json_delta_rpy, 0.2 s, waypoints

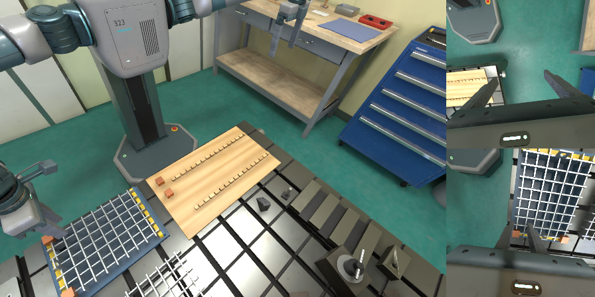R 508 -508 90, 0 0 -100, 100 -4 0, 36. L 480 448 300, 0 0 -100, 0 100 0, 128. Base. Camera 907 -340 662, -42 48 -77, 69 72 8

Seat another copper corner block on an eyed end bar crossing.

{"right": {"position": {"x": 18.7, "y": 69.1, "z": 2.0}, "rotation": {"roll": 0.0, "pitch": 0.1, "yaw": 0.0}}, "left": {"position": {"x": 0.4, "y": 0.3, "z": -0.2}, "rotation": {"roll": -0.1, "pitch": 0.0, "yaw": 0.0}}}
